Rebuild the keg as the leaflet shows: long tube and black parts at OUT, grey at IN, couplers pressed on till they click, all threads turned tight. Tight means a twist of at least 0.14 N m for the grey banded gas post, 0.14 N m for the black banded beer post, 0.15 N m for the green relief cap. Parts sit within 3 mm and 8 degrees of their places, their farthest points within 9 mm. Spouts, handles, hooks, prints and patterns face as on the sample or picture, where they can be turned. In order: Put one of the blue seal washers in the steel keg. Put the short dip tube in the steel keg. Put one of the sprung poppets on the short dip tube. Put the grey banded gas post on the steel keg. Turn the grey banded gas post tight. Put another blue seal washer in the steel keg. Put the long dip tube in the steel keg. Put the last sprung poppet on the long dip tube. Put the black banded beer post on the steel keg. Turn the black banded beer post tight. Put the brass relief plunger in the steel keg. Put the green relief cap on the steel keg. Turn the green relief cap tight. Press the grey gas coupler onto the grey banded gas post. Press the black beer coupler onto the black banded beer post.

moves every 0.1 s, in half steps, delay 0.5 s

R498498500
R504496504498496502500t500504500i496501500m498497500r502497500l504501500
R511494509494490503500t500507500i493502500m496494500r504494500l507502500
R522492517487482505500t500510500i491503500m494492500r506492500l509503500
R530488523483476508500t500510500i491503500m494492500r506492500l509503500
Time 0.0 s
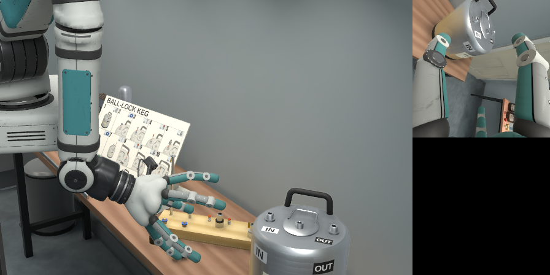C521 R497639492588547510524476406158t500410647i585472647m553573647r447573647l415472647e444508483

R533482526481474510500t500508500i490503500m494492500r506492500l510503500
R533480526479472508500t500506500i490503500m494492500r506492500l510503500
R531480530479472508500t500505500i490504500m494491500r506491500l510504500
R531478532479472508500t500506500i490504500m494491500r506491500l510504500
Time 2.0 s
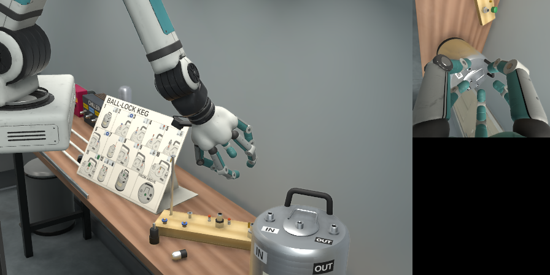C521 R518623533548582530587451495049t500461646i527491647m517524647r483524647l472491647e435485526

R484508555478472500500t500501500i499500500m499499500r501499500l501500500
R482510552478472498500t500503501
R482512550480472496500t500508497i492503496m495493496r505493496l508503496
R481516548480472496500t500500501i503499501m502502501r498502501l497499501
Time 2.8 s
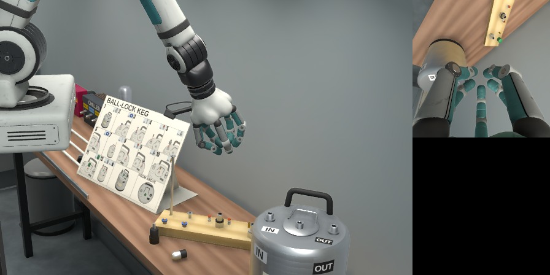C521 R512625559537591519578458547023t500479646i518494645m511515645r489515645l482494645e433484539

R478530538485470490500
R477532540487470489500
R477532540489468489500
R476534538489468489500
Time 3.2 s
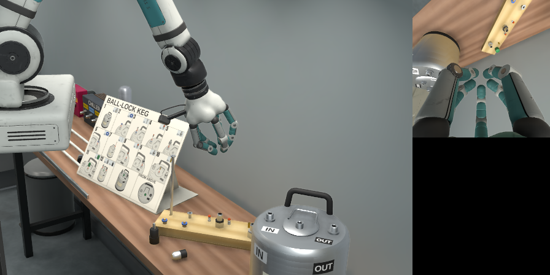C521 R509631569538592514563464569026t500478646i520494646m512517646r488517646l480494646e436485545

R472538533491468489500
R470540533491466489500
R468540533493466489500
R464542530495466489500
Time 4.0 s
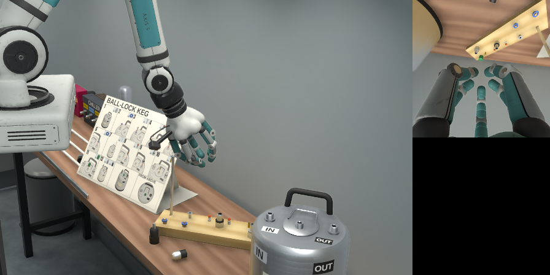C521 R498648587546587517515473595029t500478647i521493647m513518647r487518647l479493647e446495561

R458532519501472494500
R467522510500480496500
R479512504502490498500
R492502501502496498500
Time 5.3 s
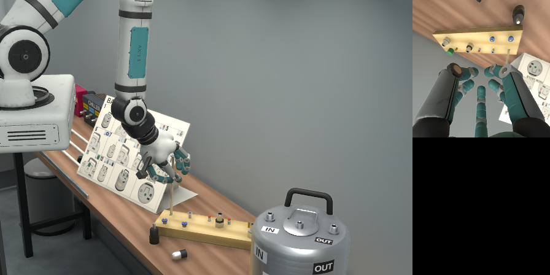C521 R481663597544583534473476593029t500478647i521493647m513518647r487518647l479493647e454509576

R511536511487516527500
R511536509485516526500
R511536509485516525500
R509536511487516525500
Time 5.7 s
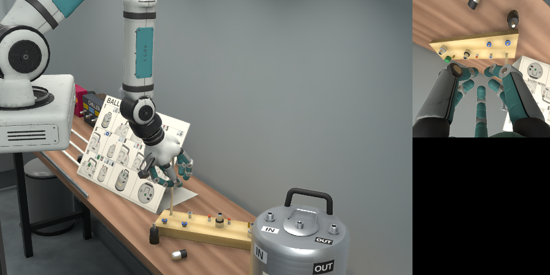C521 R483670599532591525485479597029t500478647i521493647m513518647r487518647l479493647e456511578

R507532511487516523500
R507526507488514519500
R506520503489508513500
R504512502493506507500
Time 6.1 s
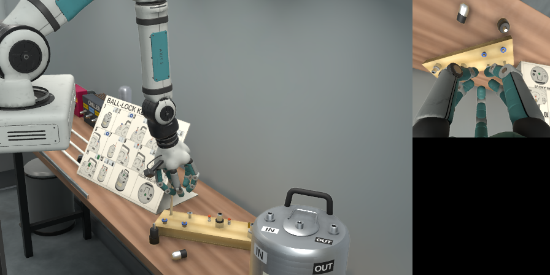C521 R485678601517598513499487599029t500478647i521493647m513518647r487518647l479493647e459518581

R502506500498504504500
hold
R498498498
hold
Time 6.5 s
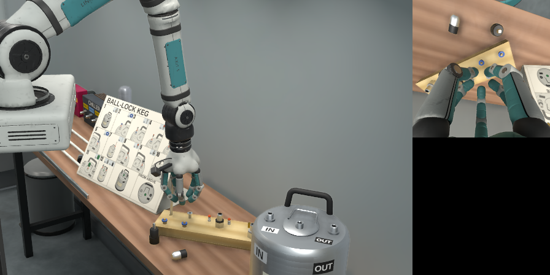C521 R487685603502600502511498599029t500478647i521493647m513518647r487518647l479493647e462525584

hold
hold
hold
R498496496
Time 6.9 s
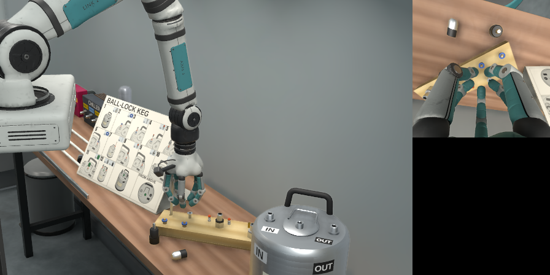C521 R487686604500600500513500599029t500478647i521493647m513518647r487518647l479493647e463527584

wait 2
R498502498
R498516498
R498532500
R498548500
R498558498
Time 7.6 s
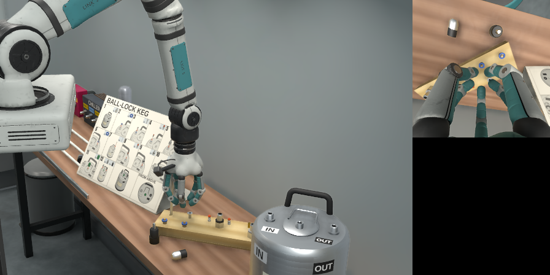C521 R487686603500600500513500599029t500478647i521493647m513518647r487518647l479493647e463526584

R498552498
R500540498
R500528498
R498518498
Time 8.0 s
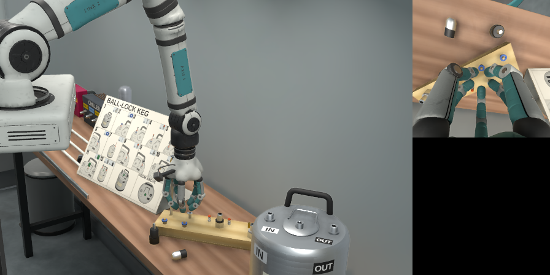C521 R487693604500600500513500599029t500478647i521493647m513518647r487518647l479493647e465533586

R498508498
hold
hold
Rt500502500i498500500m499499500r501499500l502500500
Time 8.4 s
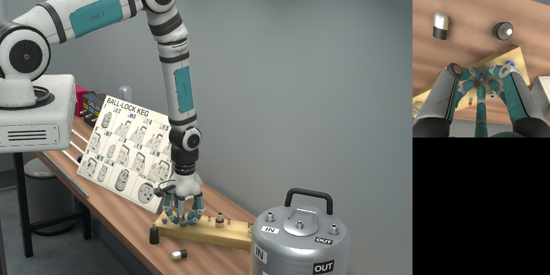C521 R487703603500600500513500599029t500478647i521493647m513518647r487518647l479493647e468542588

Rt500505500i495501500m497496500r503496500l505501500
Rt500505500
Rt500505500i495502500m497496500r503496500l505502500
hold
Rt500504498i495502497m497495497r503495497l505502497
Rt500501500i498500500m499498500r501498500l502501500
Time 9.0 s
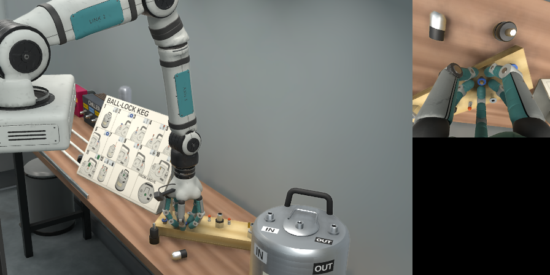C521 R487705603500600500513500599027t500479647i521493647m513518647r487518647l479493647e468543588

Rt500501500i498501499m499498499r501498499l502501499
Rt500503498i494502497m496495497r504495497l506502497
Rt500504498i494502497l506502497
hold
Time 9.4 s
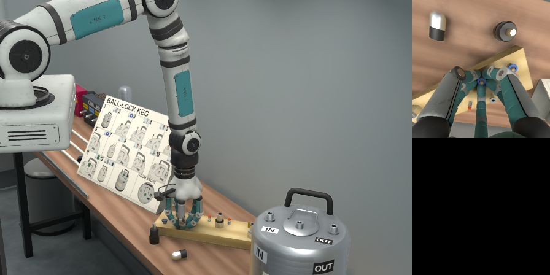C521 R487705603500600500513500599016t500485646i515495646m509513646r490513647l485495646e468543588

Rt500502499
Rm497495497
hold
hold
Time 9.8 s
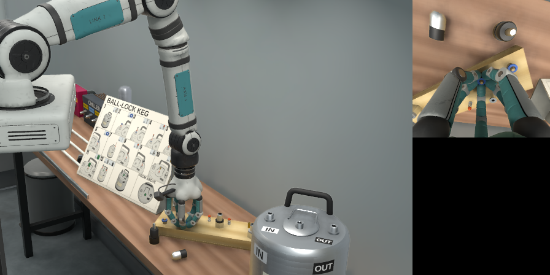C521 R487705604500600500513500599014t500486646i514496646m509512646r491513646l486495646e468543588

R498480498
R500458496
R508438487
R515426472m498496498r502495498
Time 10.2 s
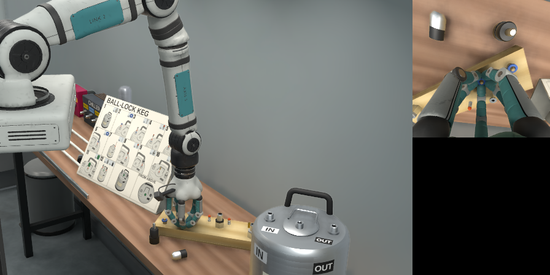C521 R487705603500600500513500599014t500486646i513495646m509512646r491513646l487495646e468543588

R530430451
R540438432
R547442423
R547444423
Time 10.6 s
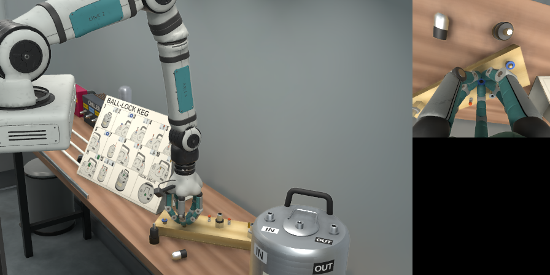C521 R487699603500600500513500599013t500486646i513495646m509512646r491513646l486495646e467535586

R547444425
R547442425
R547442423m497496498r504496497l504503498
R545444423
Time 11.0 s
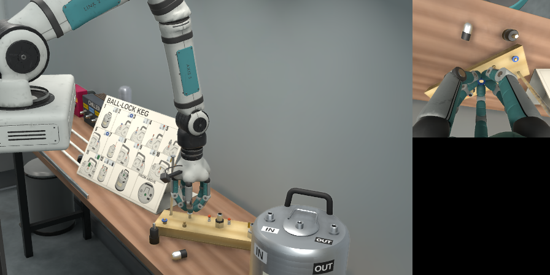C521 R495684591500600500513500599014t500486646i513495646m509512646r490512646l486495646e468523573

R547444425
R547444425
R547444423
R545444423
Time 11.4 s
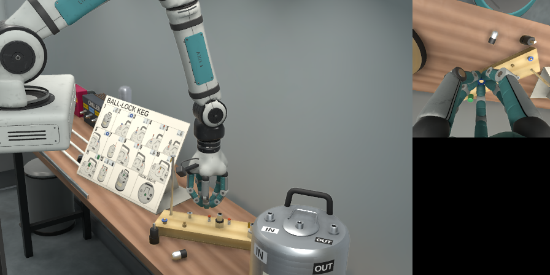C521 R506671574500600500513500599014t500486646i513495646m509512646r490512646l486495646e468514558

R547442423
R547442425i496503498l505502497
R547444425
R544446426r502495498
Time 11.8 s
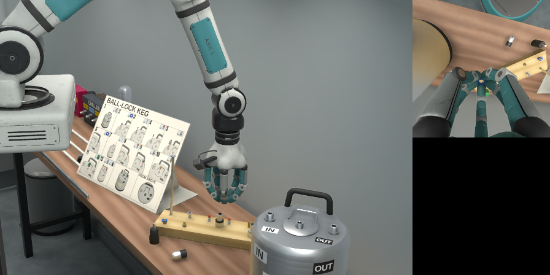C521 R516659558500600500513500599013t500486646i513495646m509512646r491513646l486496646e466507546

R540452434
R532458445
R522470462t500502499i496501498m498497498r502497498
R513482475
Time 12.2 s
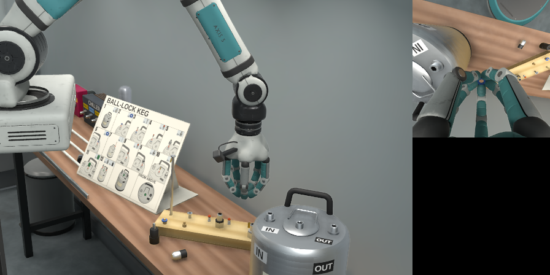C521 R527646541500600500513500599013t500486646i514495646m509512646r492512646l486496646e464504536

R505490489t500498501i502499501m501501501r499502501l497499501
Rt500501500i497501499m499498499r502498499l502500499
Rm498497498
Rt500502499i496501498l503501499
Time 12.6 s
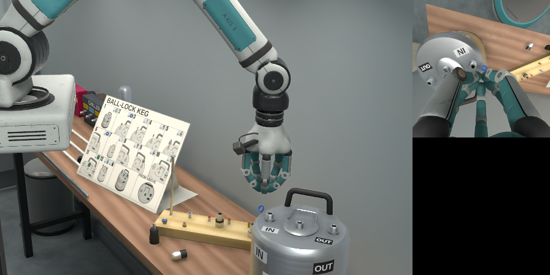C521 R536636527500600500513500599008t500487645i511497645m507510645r493510645l489497644e463503531

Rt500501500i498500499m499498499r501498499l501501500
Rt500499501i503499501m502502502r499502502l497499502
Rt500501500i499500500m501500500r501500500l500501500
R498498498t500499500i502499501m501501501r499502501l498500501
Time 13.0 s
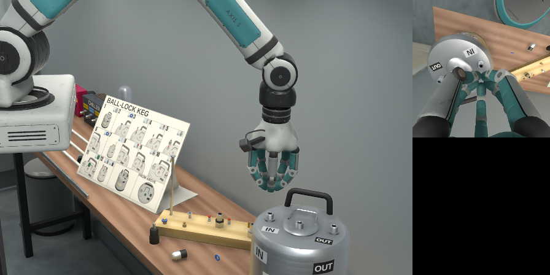C521 R537635525500600500513500599009t500487645i511497645m507510645r493510645l488496645e463503530

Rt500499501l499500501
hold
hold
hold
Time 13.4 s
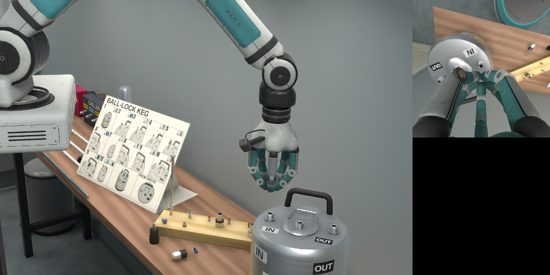C521 R537635525500600500513500599010t500487646i512496646m508511646r492510646l488496646e463503530

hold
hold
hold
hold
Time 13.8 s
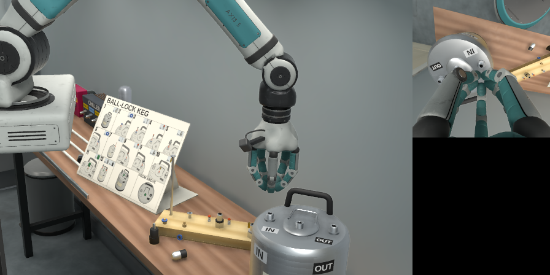C521 R537635525500600500513500599012t500486647i513495646m508511646r492511646l487496647e463503530

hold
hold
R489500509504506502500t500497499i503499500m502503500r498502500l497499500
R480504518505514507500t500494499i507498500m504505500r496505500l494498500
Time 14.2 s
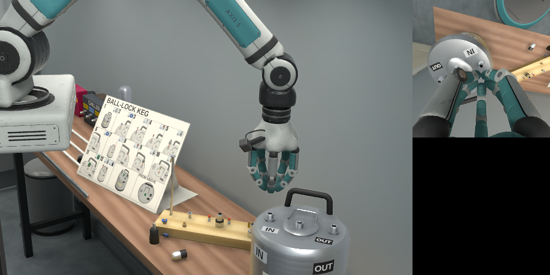C521 R537635525500600500513500599012t500486647i513495646m508511646r492512646l487496647e463503530

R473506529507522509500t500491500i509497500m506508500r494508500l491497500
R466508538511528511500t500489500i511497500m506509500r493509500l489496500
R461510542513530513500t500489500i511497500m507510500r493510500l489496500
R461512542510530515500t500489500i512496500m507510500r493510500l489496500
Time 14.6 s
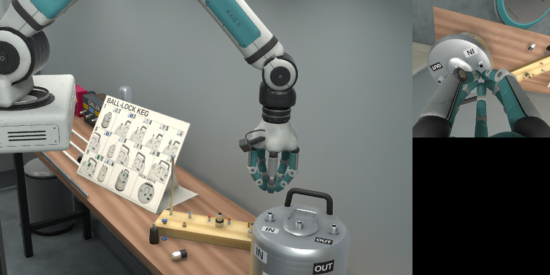C521 R536635526499600501515499599013t500485647i513495646m509512646r492512646l486496647e463503530

R459512542510530517500t500489501i512496501m507510501r493510501l489496501
R461514542510532517500t500489501i512496501m507510501r493510501l488496501
R461514542508532517500t500489500i511496500m507510500r493509500l488496500
R461516542508530517500t500489500i511496500m507510500r493509500l488496500
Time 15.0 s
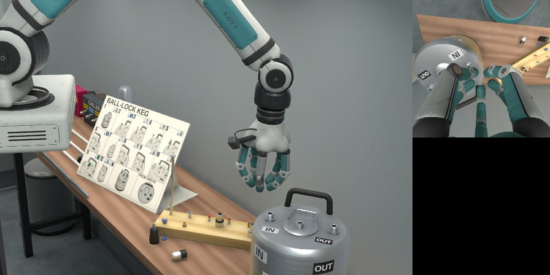C521 R529637534492599509535494594037t500473646i525492646m515521646r485521646l475492646e463503532

R461518542508528519500t500489500i511496500m507509500r493509500l489497500
R461518540508528521500t500489500i511497500m507509500r493510500l489497500
R463518540506530521500t500489500i511497500m507509500r493510500l489497500
R463520540506530521500t500489500i511497500m507510500r493510500l489496500
